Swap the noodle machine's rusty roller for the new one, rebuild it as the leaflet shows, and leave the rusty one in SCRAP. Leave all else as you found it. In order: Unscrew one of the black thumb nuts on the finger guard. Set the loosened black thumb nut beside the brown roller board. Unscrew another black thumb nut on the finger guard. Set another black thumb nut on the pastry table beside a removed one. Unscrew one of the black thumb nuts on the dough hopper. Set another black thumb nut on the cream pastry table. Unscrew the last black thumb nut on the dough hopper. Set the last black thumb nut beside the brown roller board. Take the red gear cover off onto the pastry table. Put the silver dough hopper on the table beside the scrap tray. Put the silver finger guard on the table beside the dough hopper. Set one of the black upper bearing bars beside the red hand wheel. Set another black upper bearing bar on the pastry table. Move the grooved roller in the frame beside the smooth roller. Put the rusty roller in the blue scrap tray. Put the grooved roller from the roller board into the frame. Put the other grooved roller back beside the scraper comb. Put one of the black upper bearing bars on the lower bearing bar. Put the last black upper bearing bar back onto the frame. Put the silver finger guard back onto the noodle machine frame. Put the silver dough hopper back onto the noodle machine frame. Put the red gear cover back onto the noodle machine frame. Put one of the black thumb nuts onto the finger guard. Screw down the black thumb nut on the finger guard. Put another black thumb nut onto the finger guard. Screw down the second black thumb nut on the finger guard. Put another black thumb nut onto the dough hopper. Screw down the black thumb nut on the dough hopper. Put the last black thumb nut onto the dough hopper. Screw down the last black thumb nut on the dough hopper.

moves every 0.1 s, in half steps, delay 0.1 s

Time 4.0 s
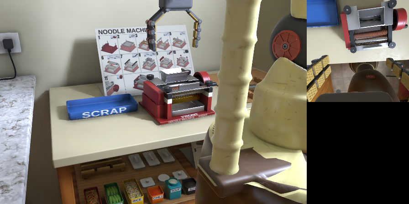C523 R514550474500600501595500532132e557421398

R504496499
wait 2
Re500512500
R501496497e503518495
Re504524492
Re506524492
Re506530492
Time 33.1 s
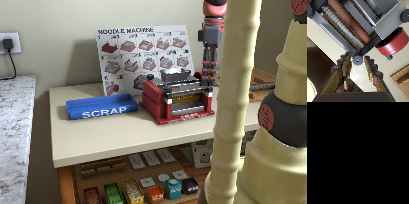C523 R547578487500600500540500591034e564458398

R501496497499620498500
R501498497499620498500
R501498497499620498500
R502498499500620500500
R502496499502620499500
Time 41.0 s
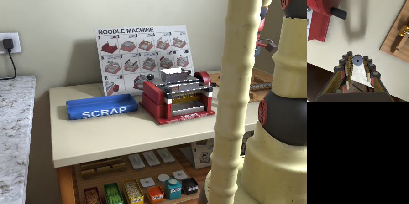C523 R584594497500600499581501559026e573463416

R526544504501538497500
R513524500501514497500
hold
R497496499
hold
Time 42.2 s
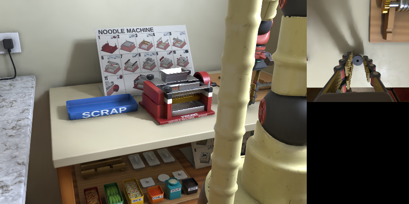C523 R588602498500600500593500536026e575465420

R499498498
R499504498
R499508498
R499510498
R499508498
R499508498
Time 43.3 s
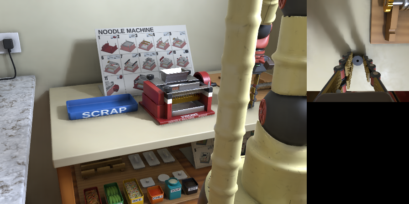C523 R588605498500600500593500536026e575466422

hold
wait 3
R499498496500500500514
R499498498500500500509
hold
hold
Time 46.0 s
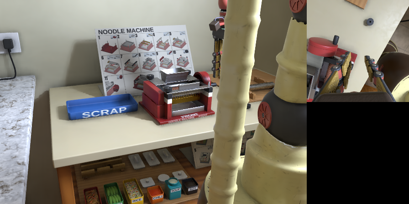C523 R557572488501600501565500424035e566456395

R396488461501604502500
R396494461501604502500
R396498461501604502500
R393502460499592503500
R393506460499576503500
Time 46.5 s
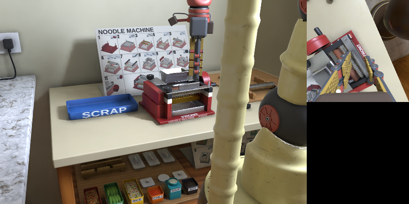C523 R531570479501600501481501402035e564455390

R410510465499550503500
R433512473501526502500
R462510485501510502500
R483504493
hold
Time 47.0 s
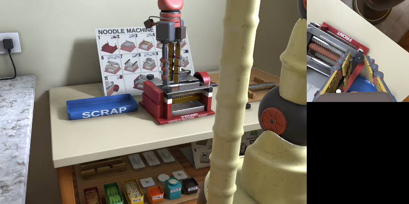C523 R511573472501600501445501417035e560456392

hold
hold
hold
hold
R506498498
hold
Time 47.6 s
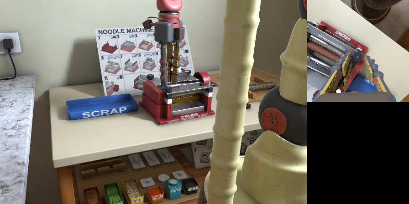C523 R510573471500600500445500417035e560456392

hold
hold
R502508499
R500520500
R502528499498500501500
R502524499
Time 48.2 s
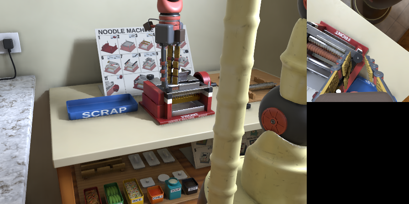C523 R510575471500600500445500417035e559456393

R504514499
hold
hold
R501496497500500500486
hold
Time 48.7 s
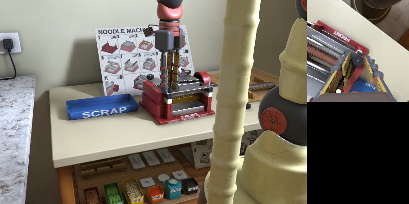C523 R510579472500600499445500417035e558457395

hold
hold
hold
hold
hold
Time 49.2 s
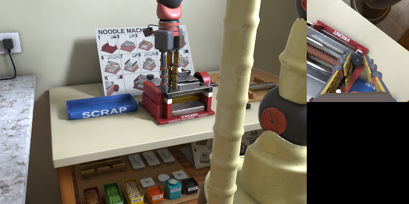C523 R510579471500600499445500417027e558457395

hold
hold
hold
R502496499501454502500
R502496499501408502500
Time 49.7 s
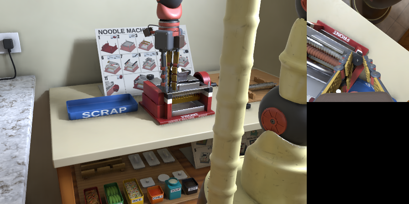C523 R510579471500600499452500412026e558457395

R502496499501382502500
R503496501501380502500
R503496501499380503500
R503496501499380503500
R503496501499380503500
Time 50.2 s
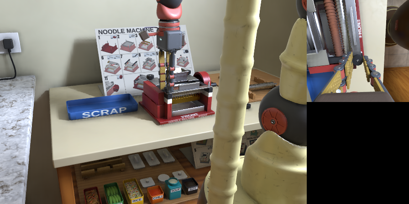C523 R510579471501600500542500409026e558457395

R502496499499380503500
R502496499501380502500
R502496499501380502500
R500496500501380502500
R500496500499380503500
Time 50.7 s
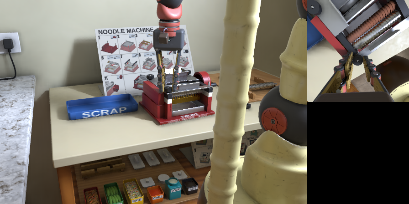C523 R510579471501600500600499500026e558457395

R500496500499380503500
R500496500499380503500
R502496499499380503500
R502496499499380503500
R502496499499380503500
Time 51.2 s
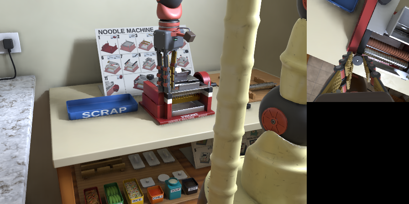C523 R510579472501600500559499581026e558457395

R501496497499380503500
R501496497499380503500
R501496497499380503500
R501496497499380503500
R501496497498380501500
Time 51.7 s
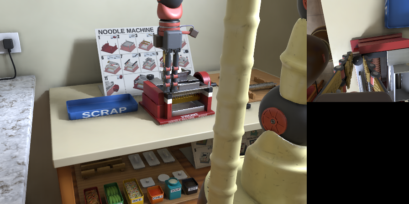C523 R510579472500600500451500587026e558457394

R502496499498380501500
R502496499499380503515
R502496499499380503508
R504496499501388502500
R504496499500426500500
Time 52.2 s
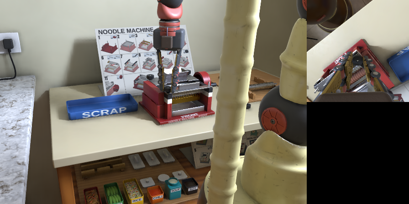C523 R510579472500600500401500513027e558457395

R503496497500476500500
R502498499500540500500
R502498499500588500500
R504498499500616500500
R503496497502620499500
